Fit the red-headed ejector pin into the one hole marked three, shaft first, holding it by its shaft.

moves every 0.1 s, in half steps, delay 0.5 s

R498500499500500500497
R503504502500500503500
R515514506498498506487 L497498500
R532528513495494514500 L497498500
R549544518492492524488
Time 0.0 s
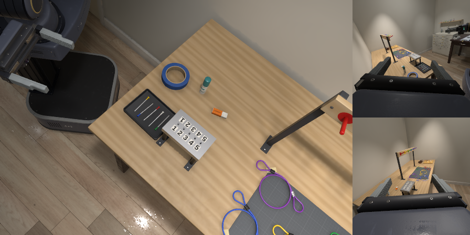C566 R453628331595507470470504405110e407561394 L498628461529507405406523473110e427568526

R559554520492490531500
R562560523493488534490
R562562523491488533500
R561562522490488535489
R556560521492488536500
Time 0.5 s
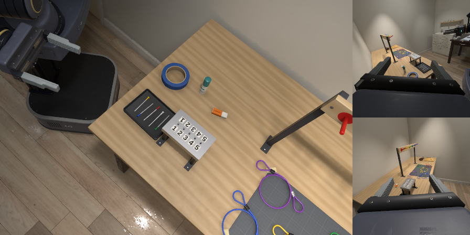C566 R460634333595516473473498404087e405561395 L498628461529507405406523473110e427568526

R554558521492488536490
R552558520492490536500
R549558518490490535490
R547556517490488535500
R544554517490488535489
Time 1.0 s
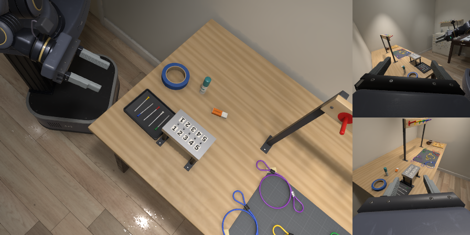C566 R475649338589540481486485402065e403561392 L498628461529507405406523473110e427568526

R533540512493490527500
R520526510496494519500
R510516507497496510500
R507512507499496509500
R506512505499498509500
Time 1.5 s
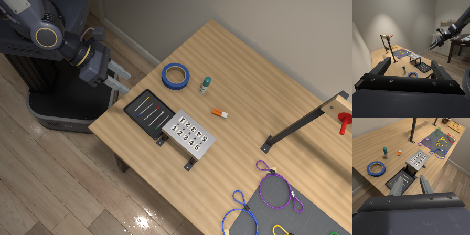C566 R489664343574565485503474403038e403563377 L498628461529507405406523473110e427568526

R508512503497498508500e515506486
R508512503497498508500e518504488
R511514505496496509490
R518526506494494518500
R525540510492490529482
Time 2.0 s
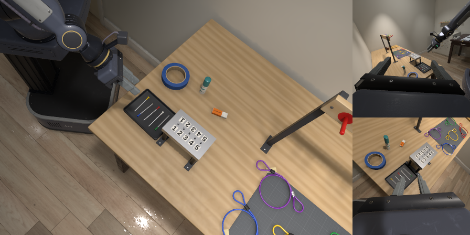C566 R494670345564575486512472405034e405567365 L498628461529507405406523473110e427568526

R528546513493488534500
R528544513493488534500
R525544510490488535500
R520542510491488533500
R519540508491488533500
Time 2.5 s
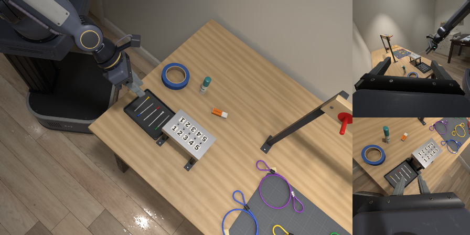C566 R498676346555582485519471406034e411569359 L498628461529507405406523473110e428568526

R517538507491488533500
R515538506490488535500
R511538505490490535500
R508536506490488535500
R506532505491488533500
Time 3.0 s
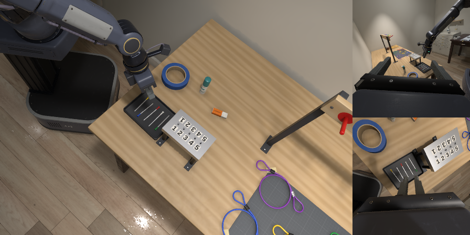C566 R505688349528594484539473412016e428580346 L498628461529507405406523473110e427568526

R506532502491488533500
R504530501491488533500
R500530503490488535500
R497528500489488532500
R497524500491490530500
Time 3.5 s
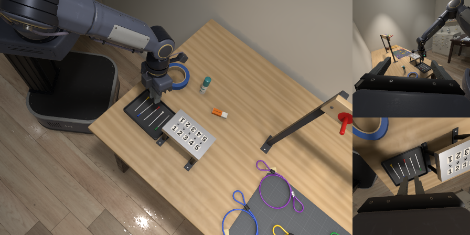C566 R509699351497597476557482420016e451595344 L498628461529507405406523473110e427568526

R496518499493492527500
R496512499494494518500
R496508499496496512500
hold
hold
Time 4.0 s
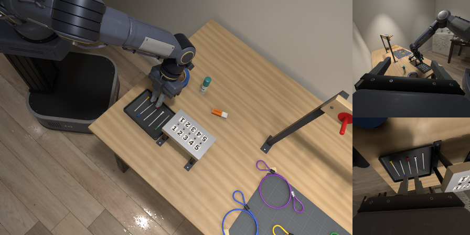C566 R509707351473591467568494427016e464606347 L498628461529507405406523473110e427568526

hold
hold
hold
hold
R497498500
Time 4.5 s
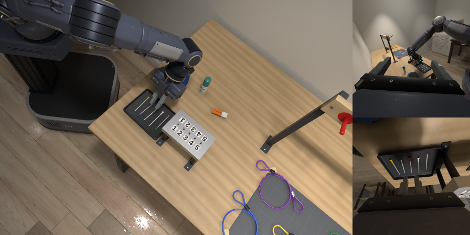C566 R509709350463585463571500430016e471613351 L498628461529507405406523473110e427568526

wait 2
R499510502
R500526503500498500500
R500542503
R502550501
R500544500
R497528500
R497518500
R499514502
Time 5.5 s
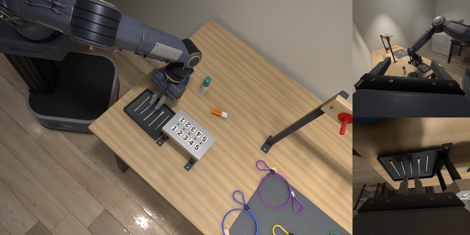C566 R509712351464585463572500430016e471614351 L498628461529507405406523473110e427568526

R500508500
hold
hold
R497498500
R497498500500500500483
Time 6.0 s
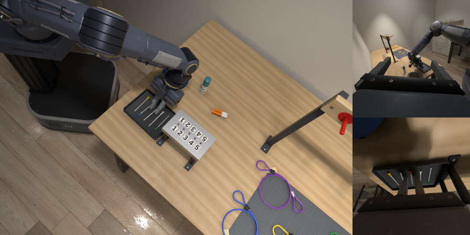C566 R509722351464585463572500431016e474621351 L498628461529507405406523473110e427568526

hold
hold
hold
hold
hold
R499484502500500497500
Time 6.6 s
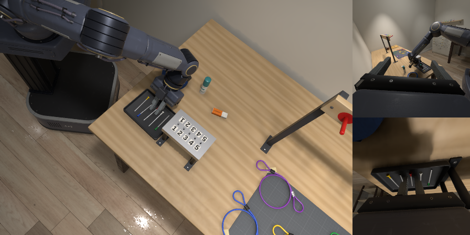C566 R509723351464585463572500431016e475621351 L498628461529507405406523473110e427568526

R500466500502502494500
R504440498506506485500
R508424496510512475500
R510416493514514471500
R513422489515514469500
R517424483515516466500
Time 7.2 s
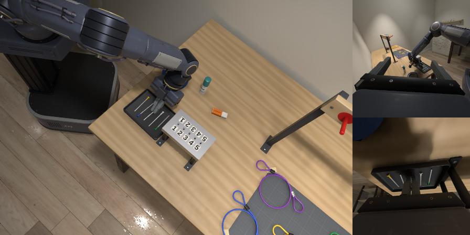C566 R509722351464586463572500431002e474621351 L498628461529507405406523473110e427568526

R520430480515516466500
R522438476513514468500
R524442473515514466500
R525450471515514466500
R525456469513514468500
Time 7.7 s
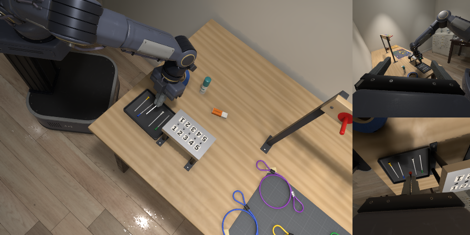C566 R512701349484596475563491423002e457601344 L498628461529507405406523473110e427568526

R526460467515514466500
R527464465515514466500
R529472467515514466500
R529476467515514466500
R526482467515514466500
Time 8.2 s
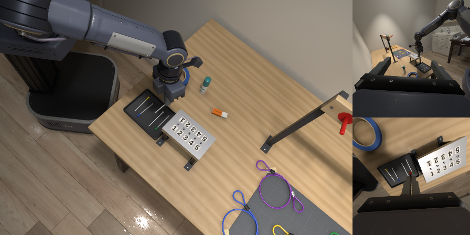C566 R518688343508599487549485414002e444593341 L498628461529507405406523473110e427568526

R525486469515514466500
R525490469515516466500
R524494470513514468500
R521500474512514467500
R518504476513514465500
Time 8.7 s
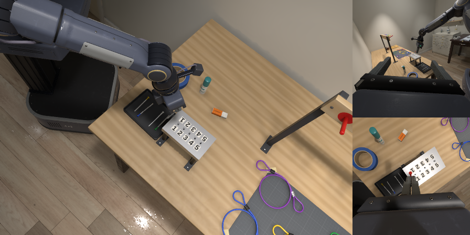C566 R526679334537593497532485407002e433591336 L498628461529507405406523473110e427568526

R514508481515514466500
R513510482513514468500
R510512490511512471500
R507512493510510475500
R502514497506506485500
